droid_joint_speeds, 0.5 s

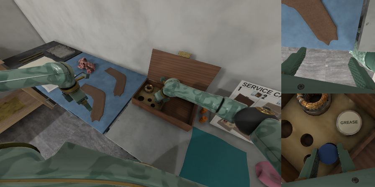R joints 69 15 -88 78 74 -70 48, 540 -5 64, 29 23 -93, 64 -77 1, 36. L joints 69 86 -79 130 107 -95 48, 324 379 174, 0 1 -100, -43 -90 -1, 88. Torso joints 360. Base. Head 14 52. Camera 131 19 610, 60 16 -78, 25 -97 0

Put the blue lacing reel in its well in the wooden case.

[-0.03, -0.02, 0.00, -0.04, -0.03, 0.04, -0.03, 0.53, 0.00, 0.00, 0.00, 0.00, 0.00, 0.00, 0.00, 0.20, 0.000, 0.000, 0.000, 0.000, 0.00, 0.00]
